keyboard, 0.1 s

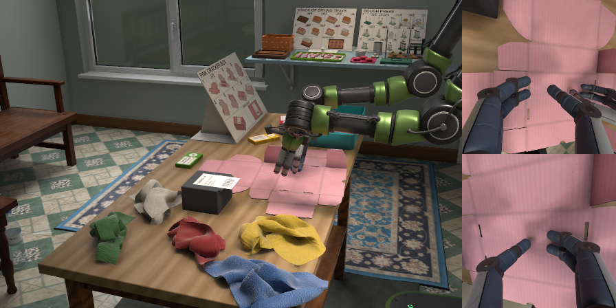R 194 662 1538, -22 96 -19, 20 23 95, 24, tips 0 -22 145, 12 21 147, -12 19 145. L 140 607 1419, -23 93 28, 30 -21 93, 26, tips 0 22 146, 12 -21 147, -12 -21 147. Base. Camera 1466, -1 37 93, 100 2 0

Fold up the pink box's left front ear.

R> z16 L> d1 f1 x1
